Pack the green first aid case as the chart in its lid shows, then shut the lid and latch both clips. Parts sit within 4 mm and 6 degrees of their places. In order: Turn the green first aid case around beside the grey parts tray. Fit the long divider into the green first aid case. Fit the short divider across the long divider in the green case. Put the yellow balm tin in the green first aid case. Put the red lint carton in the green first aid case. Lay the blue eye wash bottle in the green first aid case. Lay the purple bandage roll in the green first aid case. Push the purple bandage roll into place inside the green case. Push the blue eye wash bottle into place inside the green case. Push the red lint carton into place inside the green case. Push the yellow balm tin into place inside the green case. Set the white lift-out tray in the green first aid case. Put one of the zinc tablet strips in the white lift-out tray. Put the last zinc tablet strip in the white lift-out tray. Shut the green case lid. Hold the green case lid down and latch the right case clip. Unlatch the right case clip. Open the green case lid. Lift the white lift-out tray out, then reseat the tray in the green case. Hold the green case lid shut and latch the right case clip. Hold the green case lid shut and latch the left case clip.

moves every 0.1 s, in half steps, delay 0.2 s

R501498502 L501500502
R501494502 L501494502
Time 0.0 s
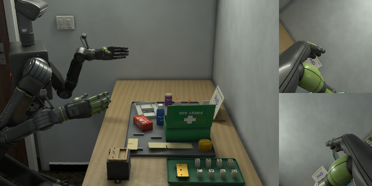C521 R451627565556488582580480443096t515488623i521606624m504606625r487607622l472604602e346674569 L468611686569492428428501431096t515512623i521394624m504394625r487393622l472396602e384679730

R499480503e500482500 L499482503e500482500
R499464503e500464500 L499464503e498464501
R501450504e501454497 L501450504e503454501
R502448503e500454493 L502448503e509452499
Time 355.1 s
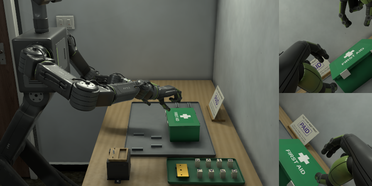C521 R530653603543586527571450549045t515517624i524577625m507577625r490540566l478539560e443609518 L512661646564575484428566521059t515490625i524416625m506416625r490460566l479461560e423655725

R446482454 L482470538503510505500
R451482458 L483472533502510506500
R462486468 L488480525
R475490480 L491488515501504502500
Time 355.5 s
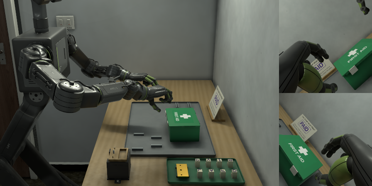C521 R518649593543586527571450549045t515517624i524577625m507577625r490540566l478539560e431605509 L508655654559578480427563528060t515491625i524416625m506416625r490460566l479461560e422645737

R487496492 L496494508501502502500
hold
hold
hold
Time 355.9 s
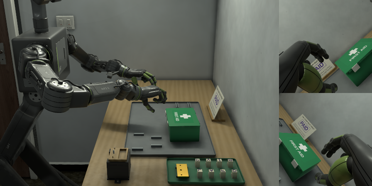C521 R514648589542587527571450549045t515517624i524577625m507577625r490540566l478539560e428604506 L506653657558579479427561531060t515491625i524416625m506416625r490460566l479461560e422642740

hold
hold
hold
hold
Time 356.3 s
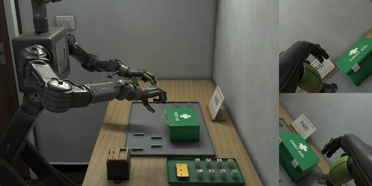C521 R514648589542587527571450549045t515517624i524577625m507577625r490540566l478539560e428604506 L506653657557579479427561531060t515491625i524416625m506416625r490460566l479461560e422642740

hold
R497498499
hold
hold
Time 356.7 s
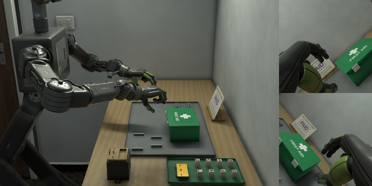C521 R514648589542587527571450549045t515517624i524577625m507577625r490540566l478539560e428604506 L506653657557579479427561531060t515491625i524416625m506416625r490460566l479461560e422642740

done
